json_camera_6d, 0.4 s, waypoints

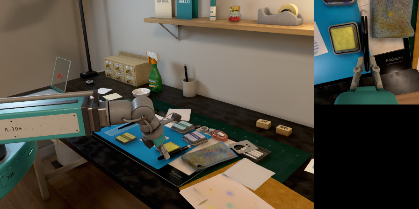R 25 167 978, 35 77 53, 52 31 -79, 12. Camera 570, -5 -92 -38
{"arm": {"position": [0.025, 0.167, 0.978], "rotation": [0.775, -0.560, 0.294, 0.524, 0.308, -0.794], "gripper": 0.012}}

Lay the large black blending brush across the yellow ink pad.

{"arm": {"position": [0.029, 0.165, 0.977], "rotation": [0.762, -0.586, 0.275, 0.524, 0.310, -0.793], "gripper": 0.000}}
